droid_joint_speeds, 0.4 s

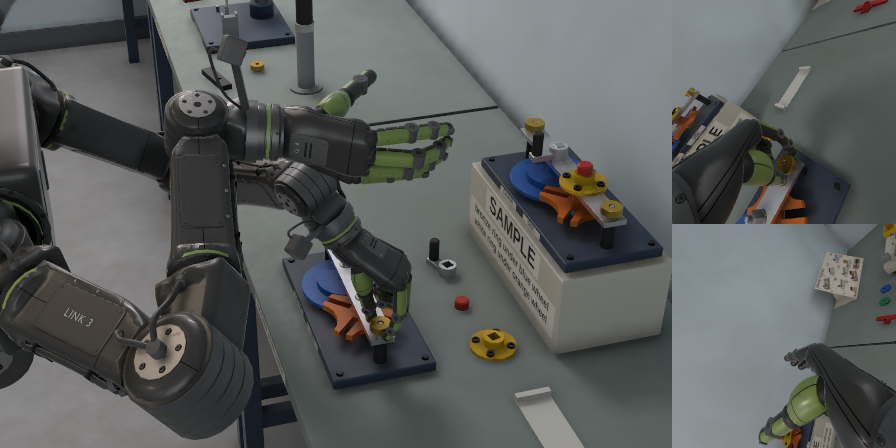R joints 103 61 -69 137 -147 93 -5, 489 -225 482, 90 44 4, 43 -87 -21, 96, tips 15 -12 123, 21 106 124, 4 106 125, -13 107 122, -28 104 102. L joints 56 5 -60 91 31 -82 36, 509 -88 81, 0 0 -100, -87 50 0, 5, tips -3 -32 125, 31 -61 125, 6 -44 70, -10 -42 62, -22 -41 56. Torso joints 409. Base. Camera 143 -1241 1027, 22 81 -54, 96 -26 -1

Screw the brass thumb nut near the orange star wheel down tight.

[0.00, 0.00, 0.00, 0.00, 0.00, 0.00, 0.00, 0.00, 0.000, 0.000, 0.000, 0.000, 0.000, 0.000, 0.000, 0.000, 0.000, 0.000, 0.000, 0.000, 0.000, 0.000, 0.000, 0.00, 0.00, 0.00, 0.01, 0.00, 0.00, 0.00, 0.80, 0.044, 0.024, 0.001, -0.042, -0.025, 0.000, 0.000, 0.000, 0.000, 0.000, 0.000, 0.000, 0.000, 0.000, 0.000, 0.000, 0.000, 0.000, 0.000]
